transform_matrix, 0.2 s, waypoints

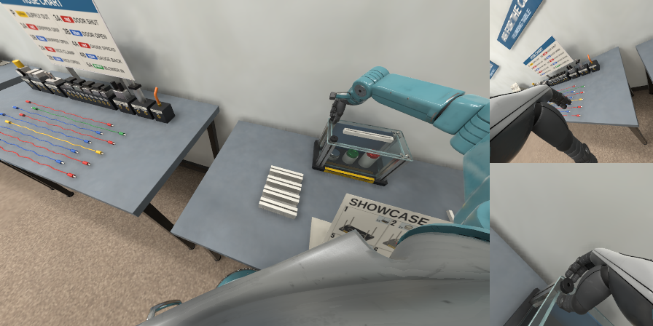R 543 -581 963, -1 0 -100, 81 -58 -1, 36, tips 15 21 124, 24 72 125, 6 72 125. L 423 377 1213, 0 0 -100, -100 0 0, 96, tips 15 12 123, 21 -106 124, 4 -106 125. Base. Head -20 52. Camera 127 -26 1390, 58 -21 -79, -34 -94 0
right matrix: 0.584 0.812 -0.010 0.543 0.812 -0.584 0.000 -0.581 -0.006 -0.008 -1.000 0.963; gripper: 0.036; thumb: 0.015 0.021 0.124; index: 0.024 0.072 0.125; middle: 0.006 0.072 0.125
left matrix: 0.000 -1.000 -0.002 0.423 -1.000 0.000 -0.003 0.377 0.003 0.002 -1.000 1.213; gripper: 0.096; thumb: 0.015 0.012 0.123; index: 0.021 -0.106 0.124; middle: 0.004 -0.106 0.125
base: 0.000 0.000 0.000
head: -0.347 0.906

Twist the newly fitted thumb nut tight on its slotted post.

right matrix: 0.254 0.967 0.001 0.543 0.967 -0.254 0.003 -0.582 0.003 0.000 -1.000 0.963; middle: 0.006 0.072 0.126
left matrix: 0.000 -1.000 -0.002 0.423 -1.000 0.000 -0.002 0.377 0.002 0.002 -1.000 1.213
